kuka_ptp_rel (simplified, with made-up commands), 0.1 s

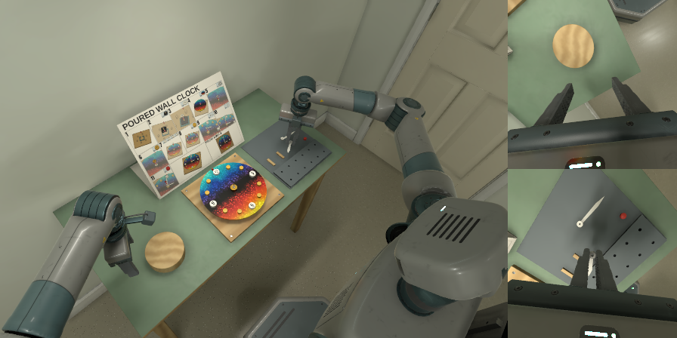R joints 73 61 -71 99 -98 95 97, 591 -426 55, 0 0 -100, -87 -49 0, 13. L joints 106 49 -102 106 -80 87 -61, 586 285 155, 0 0 -100, -90 44 0, 80. Torso joints 650. Base. Camera 198 318 980, 35 -47 -81, -73 -68 8

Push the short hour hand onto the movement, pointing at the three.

R: PTP_REL {A1 1.10, A2 -1.41, A3 -1.14, A4 0.83, A5 0.26, A6 0.11, A7 -5.66}
R: GRIP(0.0)
